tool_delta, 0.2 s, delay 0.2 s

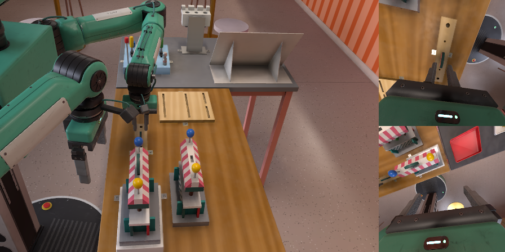R -172 532 523, 0 100 0, -8 0 -100, 110. L -119 762 909, 0 100 0, -100 0 -10, 26. Base. Camera 890, 4 63 77, 100 -7 0

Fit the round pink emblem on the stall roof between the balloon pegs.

R500500500 L501500506 B500500500
